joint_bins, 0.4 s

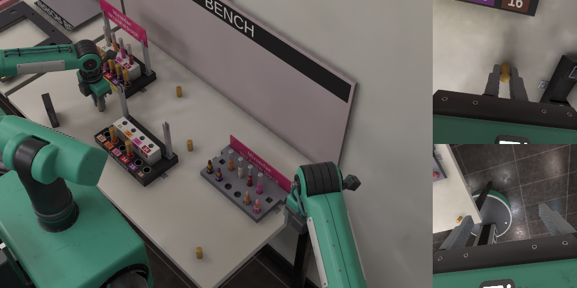R joints 109 62 -87 120 -72 103 -120, 460 -294 282, 0 0 -100, 0 -100 0, 110. L joints 104 94 -118 112 84 -77 23, 413 555 28, 0 0 -100, 8 -100 0, 16. Torso joints 563. Camera -82 -697 1434, 38 50 -78, 78 -63 -3

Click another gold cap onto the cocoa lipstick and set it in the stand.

128 128 128 128 128 128 128 255 136 123 147 129 139 103 132 0 128
